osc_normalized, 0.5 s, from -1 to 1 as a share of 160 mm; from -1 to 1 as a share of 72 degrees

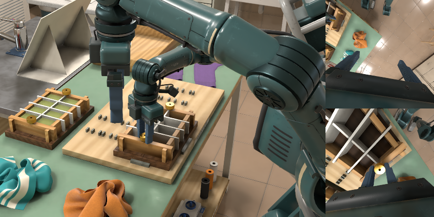R 409 -256 102, 0 0 -100, -56 83 0, 29. L 469 117 447, 0 0 -100, 0 100 0, 110. Base. Camera 438 844 867, -6 -85 -52, -100 5 3

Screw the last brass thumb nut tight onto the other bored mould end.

[-0.003, 0.002, 0.001, 0.006, 0.004, -0.791, 1.00, 0.000, 0.000, 0.000, 0.000, 0.000, 0.000, -1.00, 0.000, 0.000, 0.000]
